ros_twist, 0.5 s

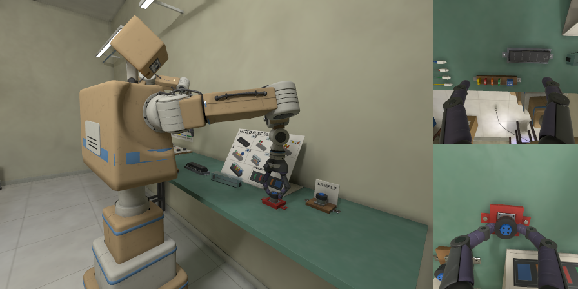R 429 -378 845, 0 -1 -100, 2 100 -1, 34, tips 0 -25 146, 0 25 146. L 454 280 1027, 0 0 -100, 0 -100 0, 126, tips 0 75 146, 0 -74 147. Base. Camera -264 -746 1168, 69 71 -17, 72 -69 2

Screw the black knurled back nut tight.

right_twist: {linear: {x: 0.000, y: -0.001, z: -0.001}, angular: {x: 0.01, y: 0.00, z: -2.24}}
right_gripper: {position: 0.019}
right_thumb: {thumb_x: 0.000, thumb_y: 0.000, thumb_z: 0.000}
right_index: {index_x: 0.000, index_y: 0.000, index_z: 0.000}
left_twist: {linear: {x: 0.000, y: 0.000, z: 0.000}, angular: {x: 0.00, y: 0.00, z: 0.00}}
left_gripper: {position: 0.126}
left_thumb: {thumb_x: 0.000, thumb_y: 0.000, thumb_z: 0.000}
left_index: {index_x: 0.000, index_y: 0.000, index_z: 0.000}
cmd_vel: {linear: {x: 0.000, y: 0.000}, angular: {z: 0.000}}
